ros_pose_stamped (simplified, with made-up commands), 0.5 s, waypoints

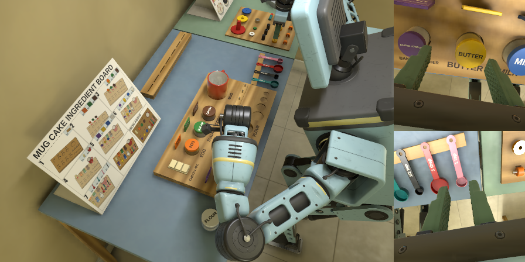R 368 -372 144, 1 0 -100, 6 -100 0, 26. L 367 244 91, -1 0 -100, -9 -100 0, 70. Base. Camera 277 747 941, 22 -54 -81, -93 -37 -1
right_pose: {position: {x: 0.3684, y: -0.3717, z: 0.1440}, orientation: {x: 1.000, y: 0.029, z: 0.005, w: 0.002}}
right_gripper: {position: 0.0256}
left_pose: {position: {x: 0.3666, y: 0.2437, z: 0.0913}, orientation: {x: -0.999, y: 0.044, z: 0.003, w: 0.001}}
left_gripper: {position: 0.0698}
base: {forward: 0.0000, left: 0.0000, turn_left: 0.000}

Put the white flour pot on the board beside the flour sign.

right_pose: {position: {x: 0.3681, y: -0.3712, z: 0.1443}, orientation: {x: 1.000, y: 0.029, z: 0.005, w: 0.002}}
left_pose: {position: {x: 0.3651, y: 0.4168, z: 0.0961}, orientation: {x: -0.958, y: 0.288, z: 0.002, w: 0.002}}
base: {forward: 0.0001, left: 0.0002, turn_left: 0.000}
